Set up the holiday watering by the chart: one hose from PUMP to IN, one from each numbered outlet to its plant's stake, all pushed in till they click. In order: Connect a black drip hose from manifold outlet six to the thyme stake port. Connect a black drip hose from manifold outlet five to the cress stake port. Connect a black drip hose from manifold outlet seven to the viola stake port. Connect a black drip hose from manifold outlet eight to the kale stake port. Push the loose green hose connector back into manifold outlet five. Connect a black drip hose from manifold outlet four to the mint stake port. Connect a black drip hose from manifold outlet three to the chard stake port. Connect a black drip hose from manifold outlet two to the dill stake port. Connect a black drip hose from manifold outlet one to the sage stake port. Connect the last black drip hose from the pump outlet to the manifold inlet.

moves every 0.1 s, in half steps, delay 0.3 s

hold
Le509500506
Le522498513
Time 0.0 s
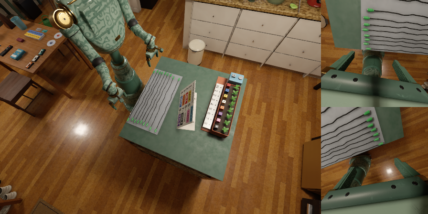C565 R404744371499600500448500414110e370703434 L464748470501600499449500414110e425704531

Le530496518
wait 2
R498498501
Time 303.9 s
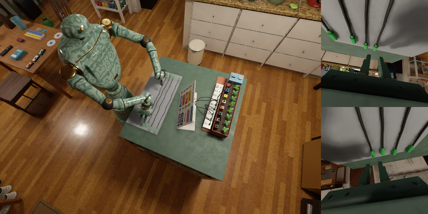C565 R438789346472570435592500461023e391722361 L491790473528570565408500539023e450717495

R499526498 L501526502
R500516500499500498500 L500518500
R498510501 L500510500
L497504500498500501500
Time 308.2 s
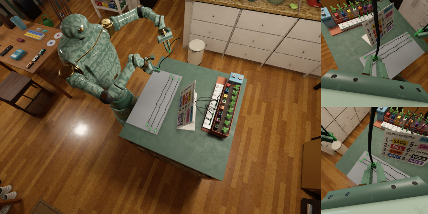C565 R480718422564574520532498405013e398702362 L498718467530574439410502457012e441694558

hold
hold
hold
hold
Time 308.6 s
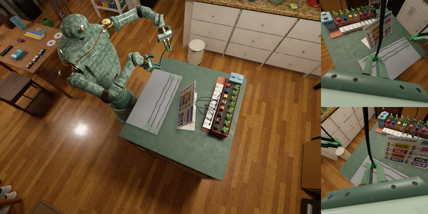C565 R482715424568570521529500404013e399702363 L499716467532570436410500456012e440695559

hold
hold
hold
hold
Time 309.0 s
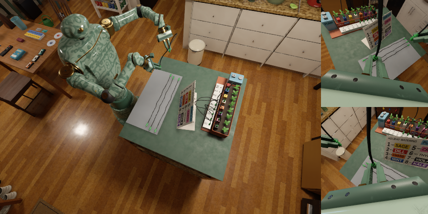C565 R482716424568570521529500404013e399703363 L498716467532570436410500456012e440695559

hold
hold
B500501500
B500505499
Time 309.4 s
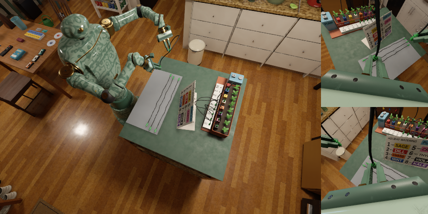C565 R482716424568570521529500404013e399703363 L498716467532570436410500456012e440695559

B499510497
L501500504498500501500 B499515495
B499520493
B499525491
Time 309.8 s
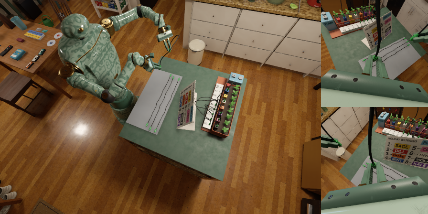C565 R482715425568570521529501404013e399702364 L499715467532571437410500456012e441695559

B498529490
B498533489
B498538487
B498542486
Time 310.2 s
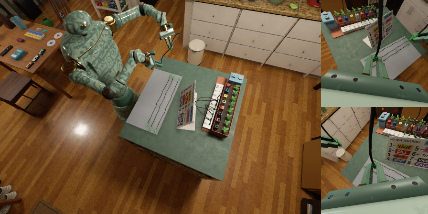C565 R484716431568570520527501404013e400703370 L502716473530570435409500458012e445695565

B498545485
B498547484
B498550483
B498552482
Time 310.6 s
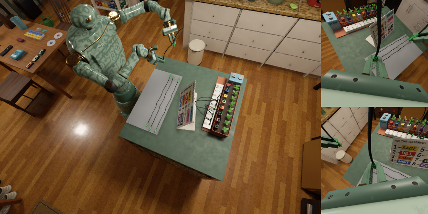C565 R489716441569570517523500403013e402703383 L508716482527570434408500461012e455695576

B498553482
B498553482
B498554482
B497554482
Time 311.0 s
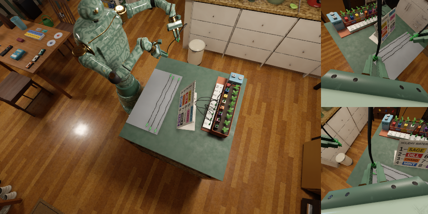C565 R495715452570570514519500402013e405703400 L516716492524570433406500465012e468695590

B497553482
B498551483
B498549484
B498547484
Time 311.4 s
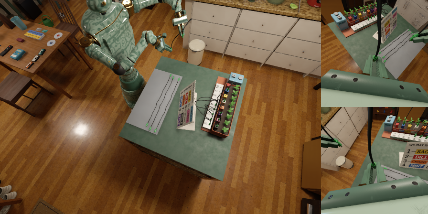C565 R503716467570570510513500401013e410703418 L527716506520570432404500471012e483695605

B498544485
R498498501 B498541486
B498538487
B498533489
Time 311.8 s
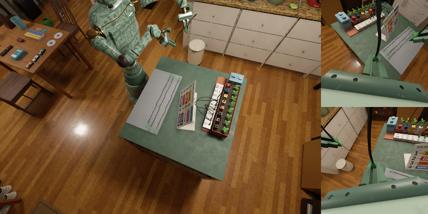C565 R511716478571570506508500400013e416703434 L536716516517570431403500476012e497695617

B499529491
B499524492
B499519493
B499514495
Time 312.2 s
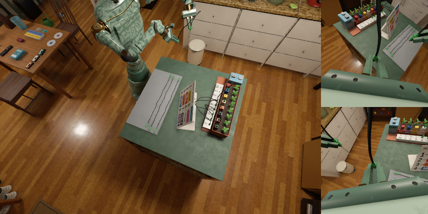C565 R517716487571570504505500400013e420702447 L544716524514570430402499479012e509695627

B499509497
hold
B499504494
B497509484
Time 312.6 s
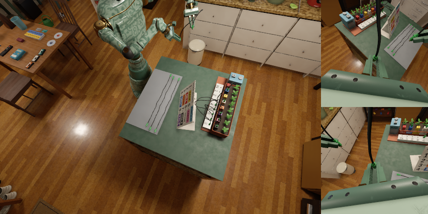C565 R520715491571570502503500400013e423702453 L547716527513570430402499481012e515695631

B495515473
B494521463
B492526452
B490532443
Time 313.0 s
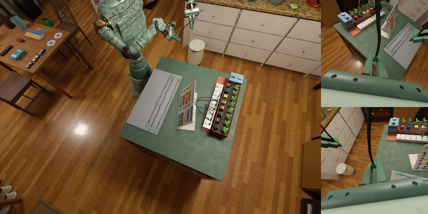C565 R518716489571570500500501400013e422702455 L547716525511570430401500484012e518695631

B489536436
B489540429
B489542425
B488544422
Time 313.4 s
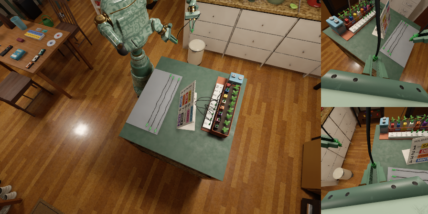C565 R511716484570570490485501401013e412702464 L545716515501570429400500499012e530695625

B487545421
B488545421
B488543424
B488540429
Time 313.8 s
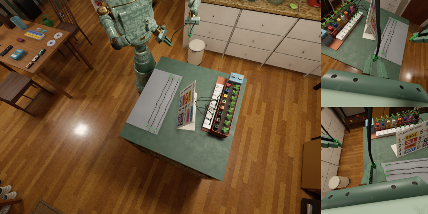C565 R502715479567570476466500406013e398702479 L540716503487570430402500518012e549695611

B489537435
B491533442
B492528451
B493522460
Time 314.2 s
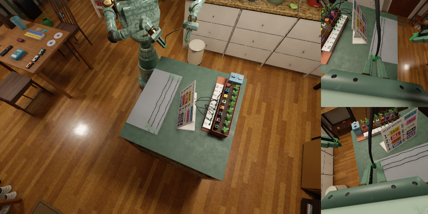C565 R487715475559570461444500417013e388702498 L531716488470570435409499542012e564695594

B495516471
B497509483
B498504492
B497505491
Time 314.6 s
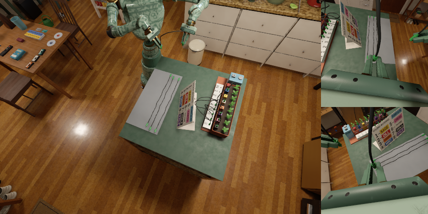C565 R479716474553570453433500425013e384702512 L524716481461570440416499554012e572695580

B495510482
B492517470
B489523459
B486528449
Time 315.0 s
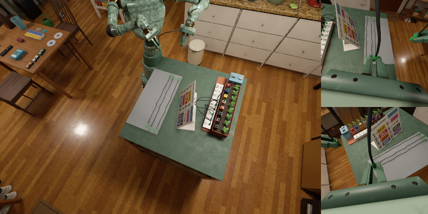C565 R476716474552570451431501428013e383702516 L521716480460570442418500557012e574695576

B484532441
B483536435
B482539431
B481540429
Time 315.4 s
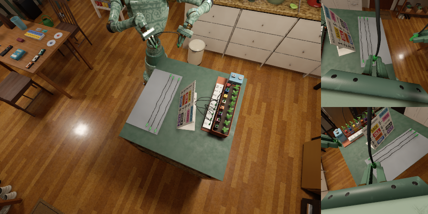C565 R469716476545570445422500437013e381702528 L514716476452570447426500567012e578695567

B481539429
B482538432
B483535437
B485531444
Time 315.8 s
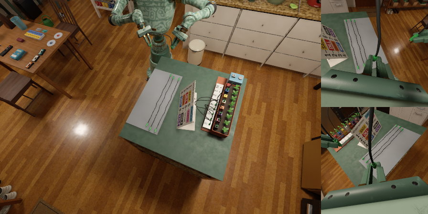C565 R457715482533570437411500454013e382702551 L502716473443570458441500580012e582695549

B487526453
B490521463
B493514474
B496507486
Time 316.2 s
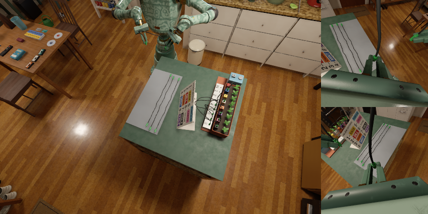C565 R449715489522570432405500469013e386702571 L491716473437570468454500589012e582695532

B499504496
B501506501
B502512502
B502519502
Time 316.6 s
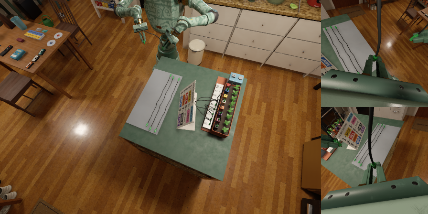C565 R445715492516570431403500477013e389702579 L486716473434570473462500592012e581695525

B503525502
B504530502
B505535503
L500500500 B505541503
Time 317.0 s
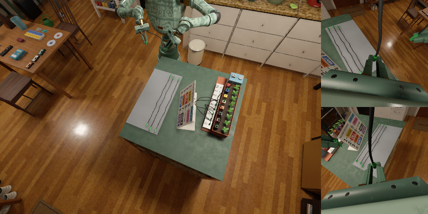C565 R450715489517570431403501477013e393702576 L491716470434570473461500592012e586695522

B506546503
B506549503
B507553504
B507556504
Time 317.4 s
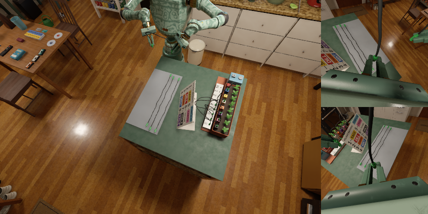C565 R464715480517570431403501476013e406702567 L505716461435570472461500592012e599695515

B507558504
B507560505
B508561505
B508561504
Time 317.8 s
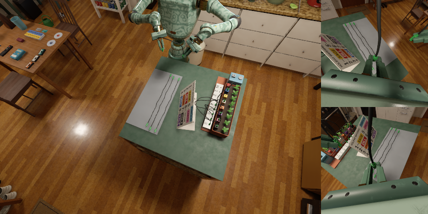C565 R485716467518570431403500475013e425702554 L526716448435570472460500591012e618695504

B508560504
B507559504
B507557504
B507555504
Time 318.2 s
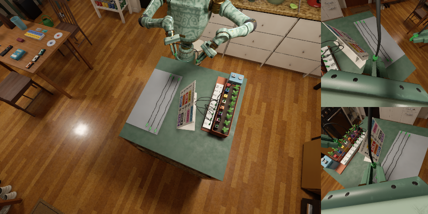C565 R509716452519570432404500474013e447702539 L550716434435570471458500591012e641695491

B506552504
B506548504
B506543503
B505538503
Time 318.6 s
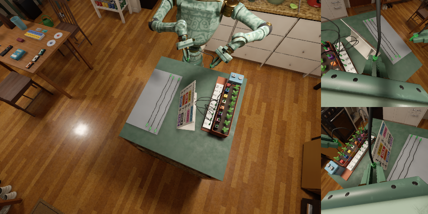C565 R531715439520570432404500473013e468702525 L573716421435570470457500590012e663695479

B504533502
B503528502
B503522502
B502516501
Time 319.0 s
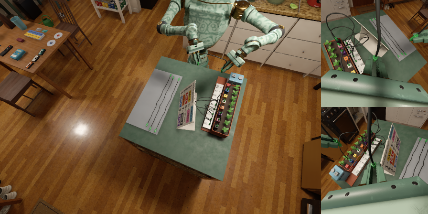C565 R547716429520570432404500472013e485702514 L589716412436570469456499590012e680695470

B501510500
hold
hold
hold
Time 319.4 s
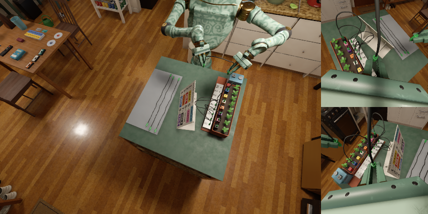C565 R555716425521570432404500471013e494702509 L597716408436570469456499590012e689695466

hold
hold
B500501500
B501508500
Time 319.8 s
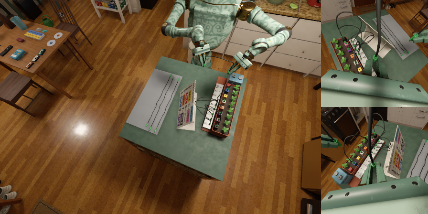C565 R555715425521570432404500471013e495702508 L597716408436570469456500590012e690695465

B503519501
B505530502
B507540502
B508546502
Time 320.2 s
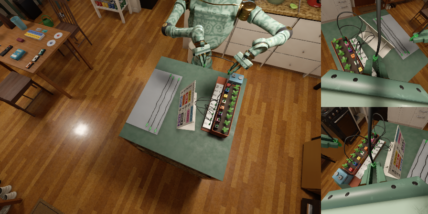C565 R556715424521570432404501471013e496702508 L599715407436570469456500590012e691695465

B508549502
B508548502
B507543502
B506534502
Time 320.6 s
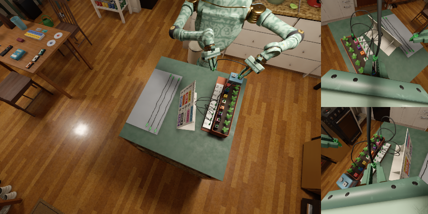C565 R573716414521570432404500471013e509702498 L615716397436570469456499590012e705695457

B504522501
B502510500
hold
hold
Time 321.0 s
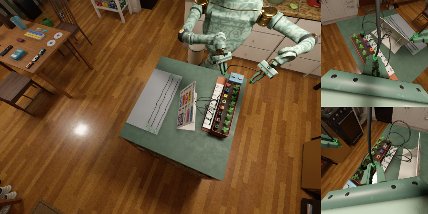C565 R589716404521571432405500470013e525702488 L631716388436570469455499589012e721695448

hold
hold
hold
hold
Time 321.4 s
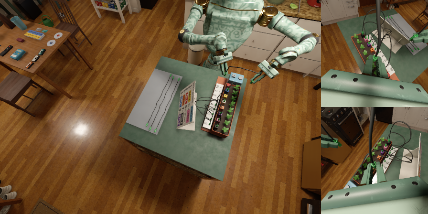C565 R588715404522570432405501470013e527702487 L631716388436570468455500589012e723695446

hold
hold
hold
hold
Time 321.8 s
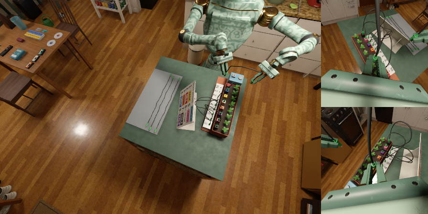C565 R589715404521570432405500470013e527702487 L631716387436570468455500589012e723695446

hold
R500500503 L498502501
R500512500 L498514501
R503530498 L497532500
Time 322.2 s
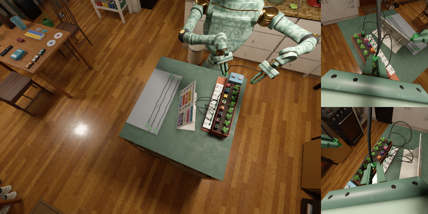C565 R589716404521570432405500470013e527702487 L631716387436570468455500589012e723695446

R504554495 L494558499
R505574494 L492582499
R505588494 L492596499
R505592494 L490600497
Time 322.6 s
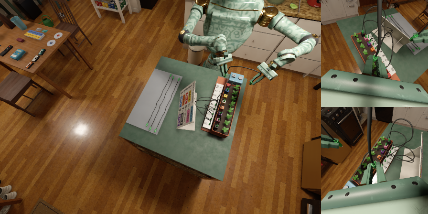C565 R589719404521570432405500470013e527704487 L631719387436570468455500589012e723696446

R504594492 L489600495
R506594491 L484596495499498498500
R507594492 L469582488
R505594494 L455568479
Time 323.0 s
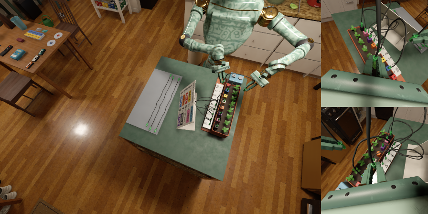C565 R590739402521571433405500470013e529715489 L628741386436570469455499590012e722703446

R504594492 L439552471
R505594489 L427540464e422524468
R506588488 L424534464
R506580488499502498500 L427530464
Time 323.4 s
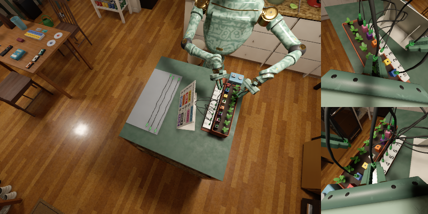C565 R591760400521571433405500470013e533725492 L621758383437571468455500589012e715711444

R505570486e529518499 L435528469
R503554488 L447522475
R501534492 L465512483
R502518496 L482504489
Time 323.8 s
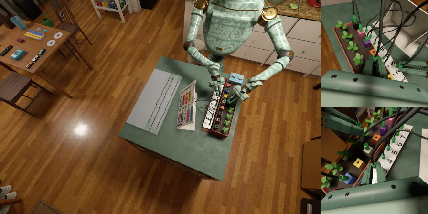C565 R592778397521571433404500471013e539733493 L605766375437571468455500589012e698717438

R502506499 L492500496
R503502500 L496500498
hold
R500500500
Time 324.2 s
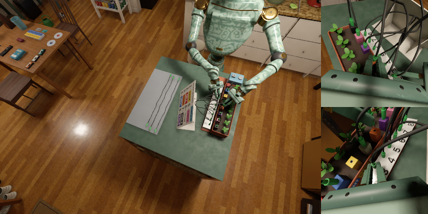C565 R592785395521571432404500471013e543734493 L599769371437571468455500589012e688719436

hold
hold
L498498501
L497502500
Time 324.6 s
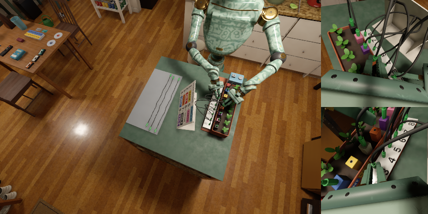C565 R592786395521571432404500471013e543735493 L598769371437571468455500589012e687719436

L497506500
L498508501
L500508500
L500508500
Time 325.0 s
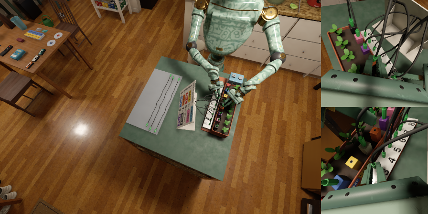C565 R592786395521571432404500471013e543735493 L598769371437571468455500589012e687719436

L498510501
L500510503
L501510502
L503514500
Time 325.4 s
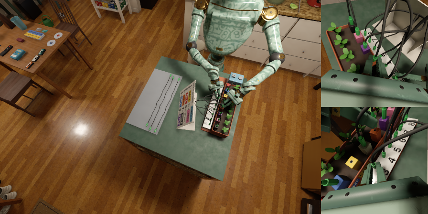C565 R592786395521571432404500471013e543735493 L598771371437571468455500589012e686720436

L501518502502500499500
L498522501
L500522503
L500524503
